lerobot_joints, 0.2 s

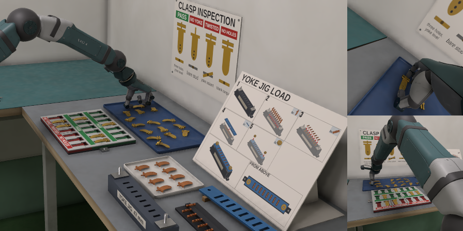R joints 57 49 72 21 13, 475 -591 1, 13 6 -99, 39 -92 0, 25, tips 17 19 107, 16 74 108, 6 44 67. Torso joints 475. Base. Camera -1359 -509 672, 93 -11 -35, -10 -99 6
{"j1.pos": 56.7, "j2.pos": 48.6, "j3.pos": 72.3, "j4.pos": 21.5, "j5.pos": 13.1, "grip.pos": 26, "thumb_x.pos": 16.6, "thumb_y.pos": 18.7, "thumb_z.pos": 106.7, "index_x.pos": 16.3, "index_y.pos": 74.4, "index_z.pos": 107.6, "middle_x.pos": 6.3, "middle_y.pos": 43.6, "middle_z.pos": 67.1, "t1.pos": 474.9, "forward.pos": 0.0, "left.pos": 0.0, "turn_left.pos": 0.0}

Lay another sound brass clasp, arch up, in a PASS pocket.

{"j1.pos": 56.7, "j2.pos": 46.2, "j3.pos": 74.3, "j4.pos": 21.8, "j5.pos": 13.2, "grip.pos": 11, "thumb_x.pos": 16.7, "thumb_y.pos": 22.5, "thumb_z.pos": 105.6, "index_x.pos": 16.7, "index_y.pos": 71.1, "index_z.pos": 106.8, "middle_x.pos": 6.3, "middle_y.pos": 43.6, "middle_z.pos": 66.1, "t1.pos": 475.0, "forward.pos": 0.0, "left.pos": 0.0, "turn_left.pos": 0.0}
